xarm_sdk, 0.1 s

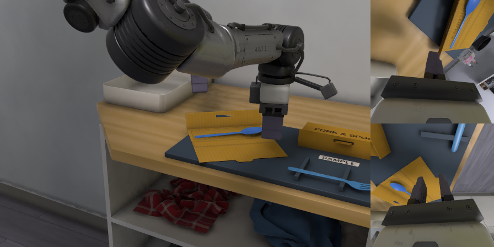R 520 -240 82, 0 0 -100, -50 -87 0, 30. L 461 33 94, -7 -42 -91, -15 -89 42, 0. Base. Camera 112 -954 421, 28 88 -38, 95 -30 0
right.set_servo_cartesian([520.3, -239.7, 82.0, -179.8, 0.0, -30.1])
right.set_gripper_position(270)
left.set_servo_cartesian([460.5, 33.1, 94.0, 155.0, -0.1, -9.2])
left.set_gripper_position(0)
base.move(0.0, 0.0, 0.0)

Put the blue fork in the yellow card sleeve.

right.set_servo_cartesian([537.7, -287.6, 79.9, -179.8, 0.0, -36.6])
left.set_servo_cartesian([460.5, 32.9, 94.1, 155.0, -0.1, -9.2])
left.set_gripper_position(1)
base.move(-0.1, 0.0, 0.0)
